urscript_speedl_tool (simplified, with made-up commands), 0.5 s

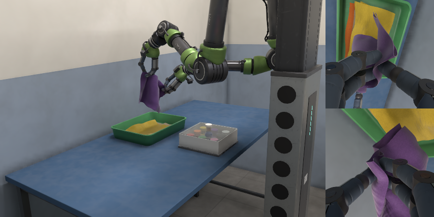R 2 322 1601, -72 69 9, 27 39 -88, 0, tips 0 -9 147, 12 7 148, -12 5 148. L -83 227 1507, -20 97 16, -84 -25 48, 0, tips 0 6 143, 12 -6 145, -12 -6 145. Base. Camera 555, -1 26 97, 100 3 0

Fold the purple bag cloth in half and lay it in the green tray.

right: speedl(in_tool([0.003, -0.012, -0.010, -0.22, 0.25, -0.22]), a=5)
right: rq_move(255)
right: set_thumb([0.000, 0.000, 0.000])
right: set_index([0.000, 0.000, 0.000])
right: set_middle([0.000, 0.000, 0.000])
left: speedl(in_tool([0.013, -0.012, 0.038, 0.06, 0.02, 0.03]), a=5)
left: rq_move(255)
left: set_thumb([0.000, 0.000, 0.000])
left: set_index([0.000, 0.000, 0.000])
left: set_middle([0.000, 0.000, 0.000])
set_base([0.000, 0.000, 0.000])
